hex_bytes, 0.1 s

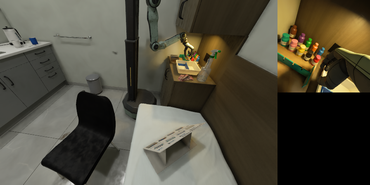R 653 427 1352, 6 100 0, 98 -6 -19, 30, tips 20 32 149, 31 80 150, 8 81 149, -14 48 80. Base. Camera 1375, 2 62 78, 100 -3 0

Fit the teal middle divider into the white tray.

94F81581A8007FA7C9BD9800800800800800800800800800800800800800800800
